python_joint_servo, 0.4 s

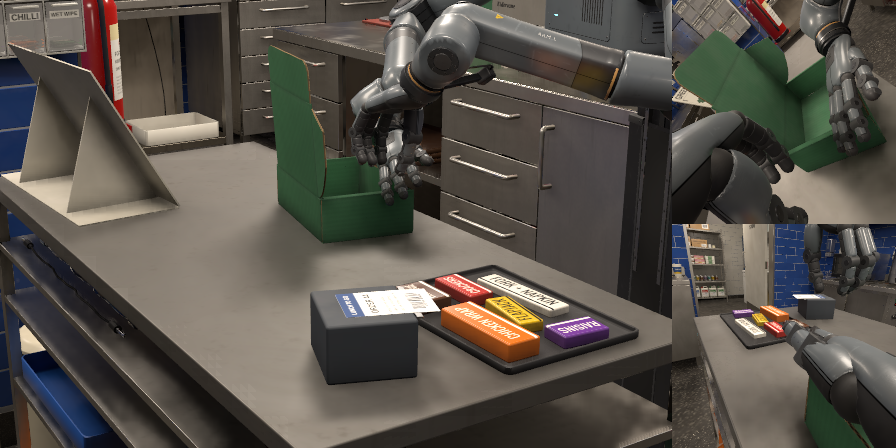R joints 46 43 -70 103 98 -28 -5, 445 87 896, -40 47 -78, 57 80 20, 28, tips 58 103 74, 33 142 97, 6 153 101, -22 144 97. L joints 23 54 -17 106 84 -70 -41, 569 224 999, 12 -6 -99, -35 93 -10, 35, tips 17 -21 124, 26 -73 125, 6 -72 125, -15 -73 121. Torso joints 727. Base. Camera 1140 1725 1404, -29 -91 -30, -95 31 -1
right.servo_j([0.802, 0.743, -1.223, 1.790, 1.719, -0.494, -0.082])
right.gripper.move(0.028)
right.move_thumb(0.058, 0.103, 0.074)
right.move_index(0.033, 0.142, 0.097)
right.move_middle(0.006, 0.153, 0.101)
right.move_ring(-0.022, 0.144, 0.097)
left.servo_j([0.399, 0.942, -0.291, 1.856, 1.465, -1.220, -0.713])
left.gripper.move(0.035)
left.move_thumb(0.017, -0.021, 0.124)
left.move_index(0.026, -0.073, 0.125)
left.move_middle(0.006, -0.072, 0.125)
left.move_ring(-0.015, -0.073, 0.121)
torso.move(0.727)
base.move(0.000, 0.000, 0.000)

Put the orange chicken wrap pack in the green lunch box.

right.servo_j([0.860, 0.797, -1.243, 1.859, 1.725, -0.524, 0.059])
right.gripper.move(0.027)
right.move_thumb(0.058, 0.104, 0.074)
right.move_ring(-0.021, 0.131, 0.110)
left.servo_j([0.253, 1.000, -0.193, 1.906, 1.402, -1.123, -0.589])
left.gripper.move(0.059)
left.move_thumb(0.017, -0.009, 0.124)
left.move_index(0.027, -0.085, 0.125)
left.move_middle(0.006, -0.085, 0.125)
left.move_ring(-0.016, -0.085, 0.121)
